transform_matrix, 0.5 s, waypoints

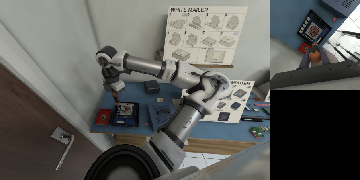R 587 -18 247, 0 -1 -100, -87 -50 0, 31. Base. Head -16 45. Camera 248 -23 620, 68 -20 -71, -28 -96 0
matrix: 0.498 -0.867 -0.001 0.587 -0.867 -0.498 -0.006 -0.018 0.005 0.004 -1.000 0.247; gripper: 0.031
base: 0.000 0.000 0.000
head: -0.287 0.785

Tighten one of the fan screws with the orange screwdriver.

matrix: 0.992 0.124 0.001 0.587 0.124 -0.992 -0.004 -0.015 0.001 0.004 -1.000 0.246; gripper: 0.021
head: -0.285 0.785
